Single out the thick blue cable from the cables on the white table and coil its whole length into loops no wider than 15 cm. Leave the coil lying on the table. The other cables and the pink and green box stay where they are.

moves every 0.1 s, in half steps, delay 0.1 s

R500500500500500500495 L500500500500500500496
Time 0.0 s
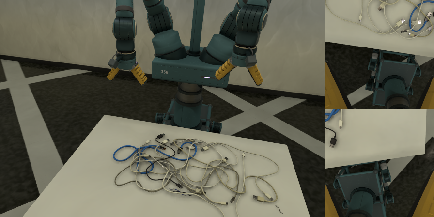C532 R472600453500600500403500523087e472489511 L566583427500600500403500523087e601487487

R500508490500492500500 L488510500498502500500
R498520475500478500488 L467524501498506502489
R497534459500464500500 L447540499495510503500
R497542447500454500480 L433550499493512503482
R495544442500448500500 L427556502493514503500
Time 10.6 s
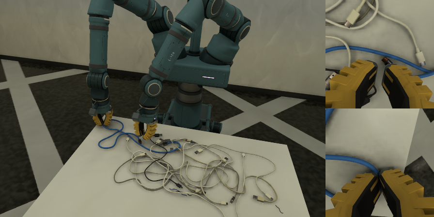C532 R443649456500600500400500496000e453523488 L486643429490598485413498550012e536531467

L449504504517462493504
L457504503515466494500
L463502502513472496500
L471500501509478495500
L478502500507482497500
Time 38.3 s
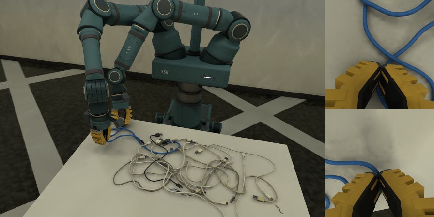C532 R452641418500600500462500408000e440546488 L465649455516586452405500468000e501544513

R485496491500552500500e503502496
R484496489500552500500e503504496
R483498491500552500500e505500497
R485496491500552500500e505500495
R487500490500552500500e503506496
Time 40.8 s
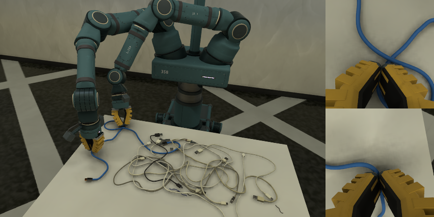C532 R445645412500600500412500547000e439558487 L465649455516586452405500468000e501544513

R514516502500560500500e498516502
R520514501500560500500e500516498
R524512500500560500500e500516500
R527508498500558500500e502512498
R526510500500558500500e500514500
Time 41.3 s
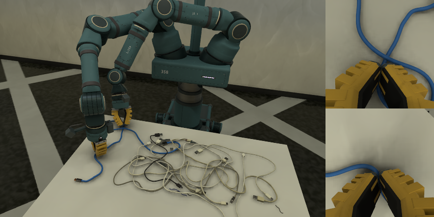C532 R450649412500600500450500587000e439562487 L465649455516586452405500468000e501544513

R528506503498560500500e498508500
R525504506500560500500e498504500
R523500506500560500500
R523502506500560500500e498502500
R519500507500558500500e495504503
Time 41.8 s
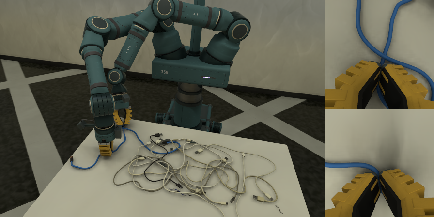C532 R457650413499600500505500600000e439563487 L465649455516586452405500468000e501544513

R517500509500560498500
R513502510500560498500
R510502512500558500500
R508500513500560500500
R506502513500556500500
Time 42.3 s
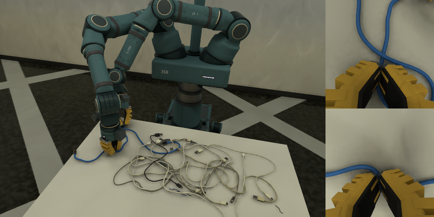C532 R461650416500600500557500582000e439562487 L465649455516586452405500468000e501544513

R504500511500552500500
R505500509500542500500
R503502505500528500500
R502502502
hold
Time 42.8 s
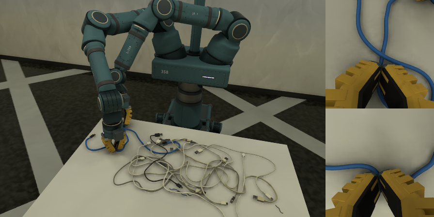C532 R462650418500600500583500555000e439558487 L465649455516586452405500468000e501544513

hold
R497500506 L505500497
R494500513500502498500e497484504 L513498496
R493500519e502470502 L519498495
R492500523e502468502 L521498495
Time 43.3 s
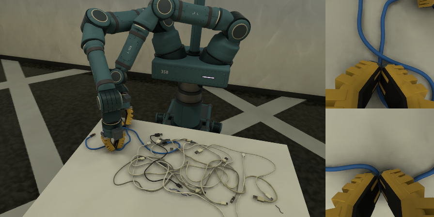C532 R461650420500600500584500554000e439556488 L467649454516586452405500468000e501543513

R494500525e499470506 L521498495
R496500526500498500500e499474506 L519500495
R498500526500496500500e497478508 L515500496
R498500526500496500500e494482509 L511498498
R498500524500496500500e497482508 L506498499
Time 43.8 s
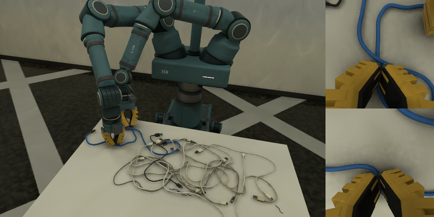C532 R460650428500600500583500556000e438547490 L472648453516586452405499468000e502540513

R499500518502496500500
R502500514
R500500512500498500500
R499500506
hold
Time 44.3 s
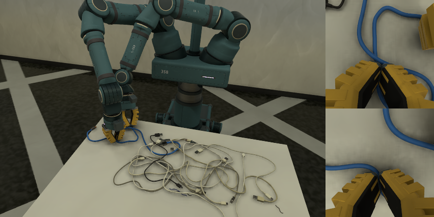C532 R460650432500600500581500558000e438545491 L472648453516586452405500468000e502540514

hold
R500500500500500500517
hold
hold
hold
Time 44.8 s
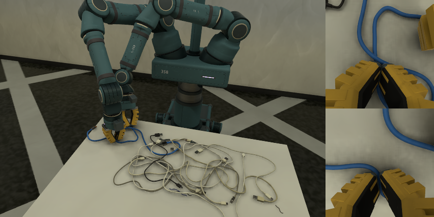C532 R460650432500600500581500558009e438545491 L472648453516586452405500468000e502540514

hold
hold
hold
hold
R500486500
R500462498
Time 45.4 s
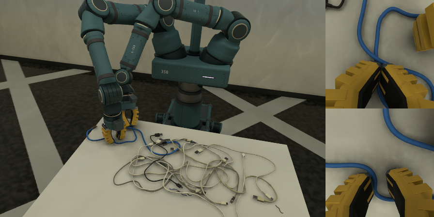C532 R460650432500600500581500558019e438545491 L472648453516586452405500468000e502540514

R499450492500488500500
R495456481500468500500 L500500500
R491470470500450500500
R488484464500436500500
R486492459500430500500e497534491
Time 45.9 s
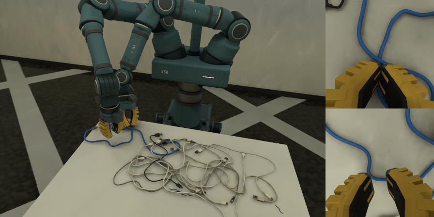C532 R458639427500600500561500579019e438540492 L472649453516586452405500468000e502540514

R487494457500430500500e498540489
R485494457500428500500
R487492457500428500500
R487492457500428500503
R486494459500430500500
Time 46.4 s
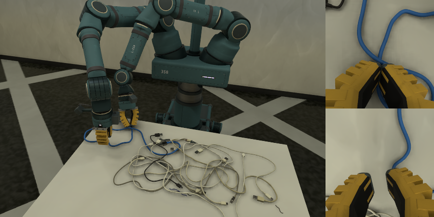C532 R454637414500600501492500600019e439550488 L472648453516586452405500468000e502540514

R489496468500444500500
R496498485500474502500e511500492
Re511484496
R501498496498496500500
R496496485500476500500
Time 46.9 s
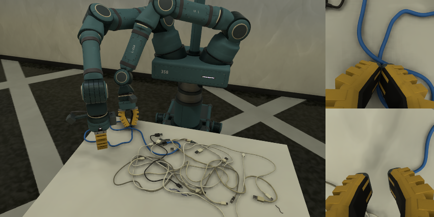C532 R453636410500600500466500594024e442551485 L472648453516586452405500468000e502540514

R490496476500458500500e501532496
R492496476500458500500e497544495
R493498483500472500500e498534500
R498498489500484500500
hold
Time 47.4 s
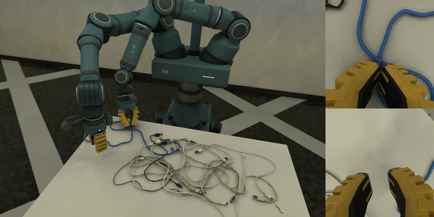C532 R451635405500600500441500581024e442558484 L472648453516586452405500468000e502540514

hold
R500500502500498502500
R497502504502480502500
R495502505503460505500
R492502509503444507500
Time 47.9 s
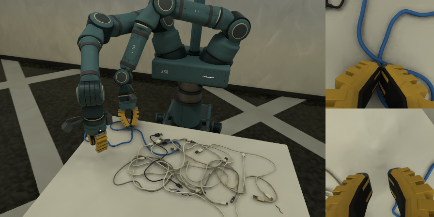C532 R451635405498600501428497570024e443559484 L472649453516586452405500468000e502540514

R492502511505434509500e495498503
R492502511507426509500e495500505
R492502511507424509500e492496509
R490502513505426509500e491490507
R492504513505426509500e488492510
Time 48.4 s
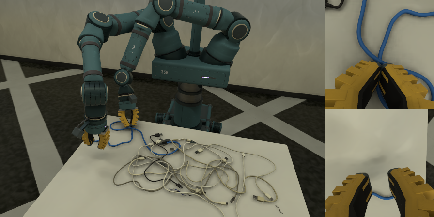C532 R448636408488599501401488509024e441557486 L472648453516586452405500468000e502540514

R494504511507426509500e490492511
R492504511507424509500e488492512
R490502513505426509500e483492515
R491502515507428509500e485488516
R493508519512428514500e492488509
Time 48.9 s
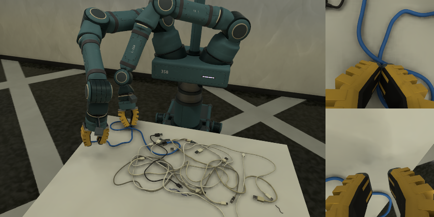C532 R446637412481598496417482448024e438556488 L472649453516586452405500468000e502540513

R492510525517430521500e497486506
R491514531520432526500e500490502
R492516535522434528500
R492516535522436526500
R493514533520436526500
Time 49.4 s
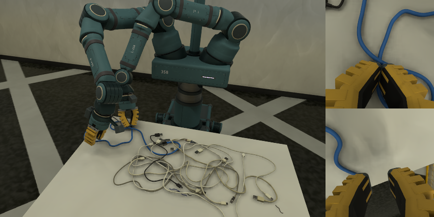C532 R444640420463593495470483406024e437552490 L472649453516586452405500468000e502540514

R493514531518442523500
R494512525517450521500e497490506
R495510519514460516500
R495508515508472511500
R499504508505484507500
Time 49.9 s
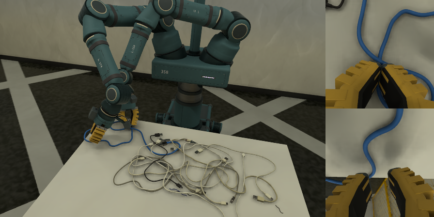C532 R442644427450586488520498402024e437548491 L472649453516586452405500468000e502540514

hold
hold
R500512500
R500522500
R500522500
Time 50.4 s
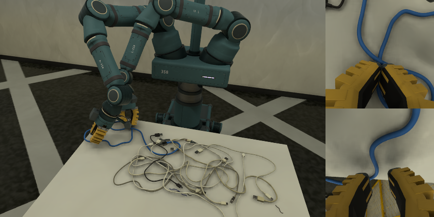C532 R442646427449585487524500403024e438549490 L472649453516586452405500468000e502540514

R502520500500500500476
R500514500
R500510500
R500510500
R500512500
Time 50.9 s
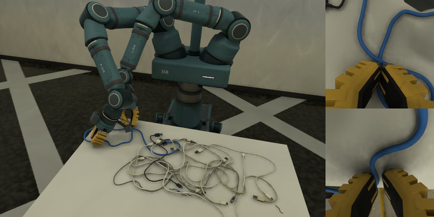C532 R442649427448585487524500403000e438551489 L472648453516586452405499468000e502540514

hold
hold
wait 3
R500504500500502498500
R500498500500506498500 L498500498
R498498500500520500500 L499498496
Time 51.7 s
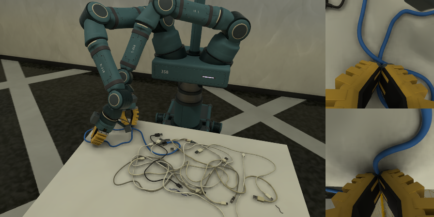C532 R442649427449585487524500403000e438551489 L472648453516586452405500468000e502540514

R494498499500536502500e508516491 L499494494500500502500
R492498499500548500500 L498490489499500504500
R490500500500558500500 L496488487499500506500
R490500498500564500500 L496486485497500506500
R490500498500564500500e515536484 L496486485497500506500
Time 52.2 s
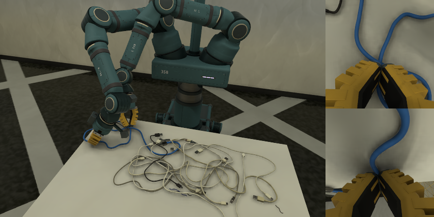C532 R441649427448585506488499401000e441555486 L471647451514587452405497468000e503539512

R492500499500566500500 L494486485497500508500
R491500503500566500500 L495488483497500508500
R495500503500564500500 L495490481496500510500
R497500506500562500500 L495492481496500512500
R497500508500564500500e507536493 L495494481496500512500
